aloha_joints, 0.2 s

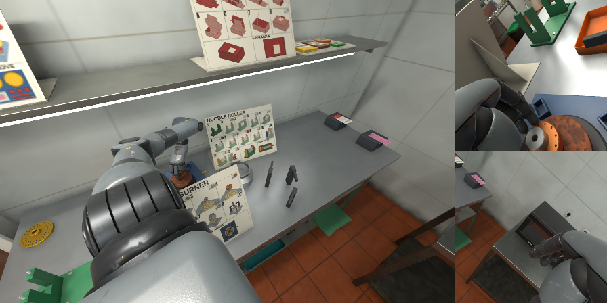R joints 45 99 -13 100 -85 83 -159, 510 -330 586, 0 0 -100, 100 0 0, 96, tips 17 -13 122, 29 106 123, 6 107 125, -18 107 121. L joints -3 67 -4 57 84 -108 -164, 232 666 119, 0 0 -100, 68 74 0, 33, tips 16 -22 123, 26 -72 124, 6 -71 124, -13 -40 66. Torso joints 857. Base. Head 54 43. Camera 98 68 768, 43 60 -68, 81 -58 0
[-0.049, 1.176, -0.077, 0.991, 1.472, -1.881, -2.855, 0.35, 0.016, -0.022, 0.123, 0.026, -0.072, 0.124, 0.006, -0.071, 0.124, -0.013, -0.040, 0.066, 0.793, 1.733, -0.234, 1.745, -1.489, 1.444, -2.778, 1.00, 0.017, -0.013, 0.122, 0.029, 0.106, 0.123, 0.006, 0.107, 0.125, -0.018, 0.107, 0.121, 0.857, 0.000, 0.000, 0.000, 0.951, 0.749]

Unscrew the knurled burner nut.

[-0.047, 1.175, -0.078, 0.988, 1.471, -1.880, -2.853, 0.35, 0.016, -0.022, 0.123, 0.026, -0.072, 0.124, 0.006, -0.072, 0.124, -0.013, -0.040, 0.066, 0.790, 1.736, -0.232, 1.746, -1.486, 1.442, -2.778, 1.00, 0.017, -0.013, 0.122, 0.029, 0.106, 0.124, 0.006, 0.107, 0.125, -0.018, 0.107, 0.121, 0.857, 0.000, 0.000, 0.000, 0.951, 0.749]
